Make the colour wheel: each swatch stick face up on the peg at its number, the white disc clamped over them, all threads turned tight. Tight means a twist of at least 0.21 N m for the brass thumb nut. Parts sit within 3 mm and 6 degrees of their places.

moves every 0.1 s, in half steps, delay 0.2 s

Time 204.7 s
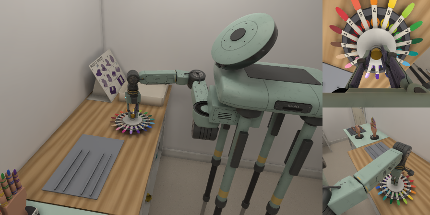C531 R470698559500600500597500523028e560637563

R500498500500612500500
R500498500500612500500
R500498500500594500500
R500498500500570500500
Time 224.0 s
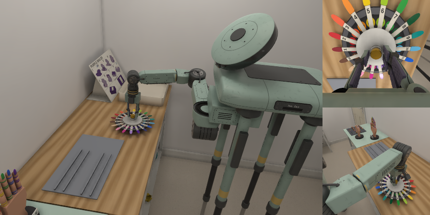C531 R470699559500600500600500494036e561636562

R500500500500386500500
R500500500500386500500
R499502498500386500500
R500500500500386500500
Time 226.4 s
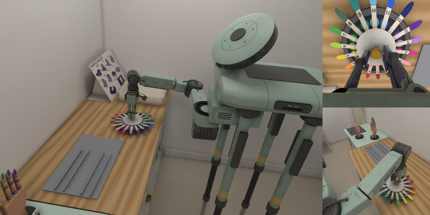C531 R470699559500600500479500402036e559653565

hold
hold
hold
R500502500
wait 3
R500500500500516500487
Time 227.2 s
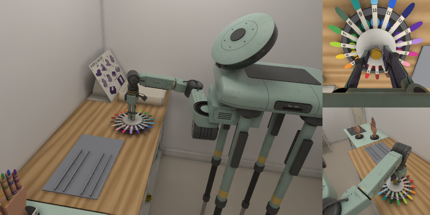C531 R470699559500600500481500402036e559653565

R500500500500536500500
R500500500500568500500
R500500500500594500500
R500500500500610500500
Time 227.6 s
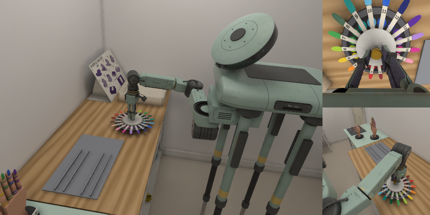C531 R470699559500600500465500406029e559653565

R500500500500612500500
R500500500500614500500e500498500
R500500500500614500500
R500500500500614500500
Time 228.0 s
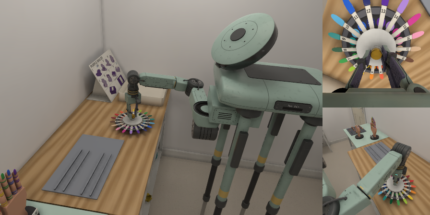C531 R470699559500600500409500458028e559651565

R500500500500614500500
R500500500500614500500
R500500500500616500500
R500500500500614500500
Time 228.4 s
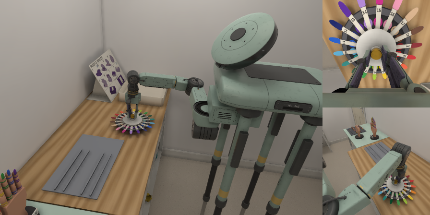C531 R470699559500600500407500536028e560650565

R500500500500608500500
R500500500498586501500
R500500500498556501500
R500500500500542500500
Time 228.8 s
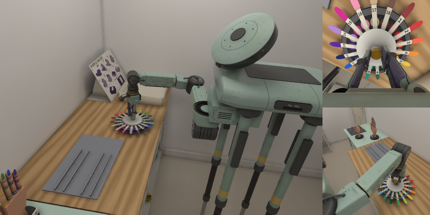C531 R470699559500600500452500588028e560647565

R500500500499538498500
R500500500499536498500
R500498500500536500500
R500498500498538501500
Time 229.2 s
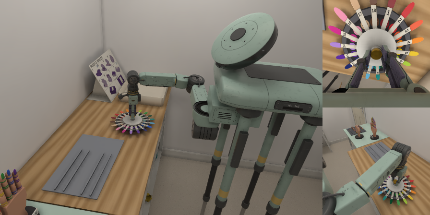C531 R470699559500600500488500599028e560645564

R500498500498538501500
R500498500500538500500
R500498500500538500500
R500498500500540500500
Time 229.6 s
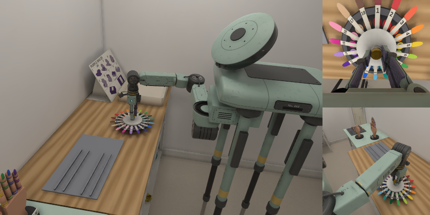C531 R470699559500600500512500599028e560644564

R500500500500490500500
hold
hold
hold
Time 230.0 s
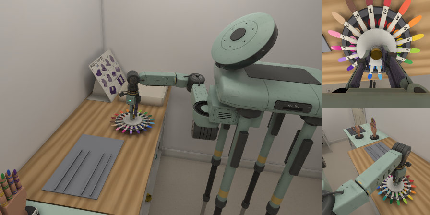C531 R470699559500600500522500597028e560643564

hold
R500500500500506500490
R500500500500512500500
R500500500500524500500
R500500500500534500500
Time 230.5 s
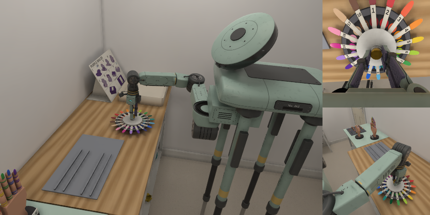C531 R470699559500600501523499597028e560643564

R500500500500540500500
R500500500500540500500
R500500500500540500500
R500500500498538501500
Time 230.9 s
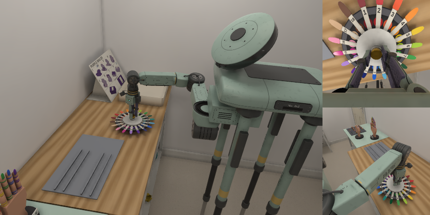C531 R470699559500600501545499589028e560642564

R500500500498528501500
R500500500498516501500
R500500500498510501500
R500500500498508501500
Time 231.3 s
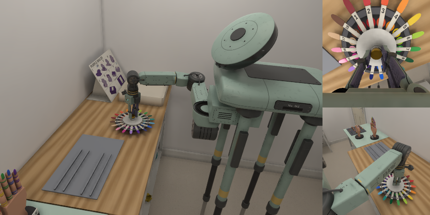C531 R470699559500600501563499578028e560641564

R500500500498508501500
R500500500498508501500
hold
hold
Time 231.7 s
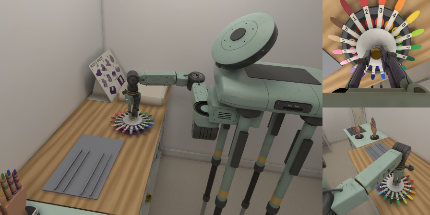C531 R470699559500600501567499574028e560640564

R500500500500504500500
R500500500500508500500
R500500500498512501500
R500500500498516501500
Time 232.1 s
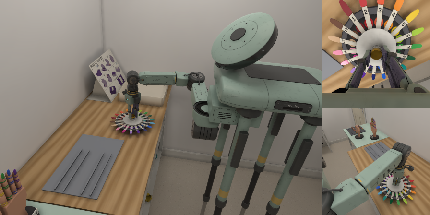C531 R470699559500600501569499572028e560640564

R500498500498518501500
R500498500499518503500
R500498500501518502500
R500498500500518500500
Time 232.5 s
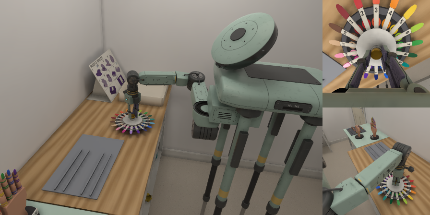C531 R470699559500600500575499566028e560640563

R500500500500498500500
hold
hold
hold
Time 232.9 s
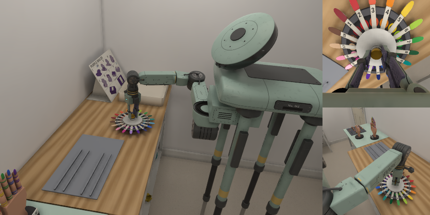C531 R470699559500600501579499562028e560639563

hold
R500500500500498500510
R500500500500498500509
hold
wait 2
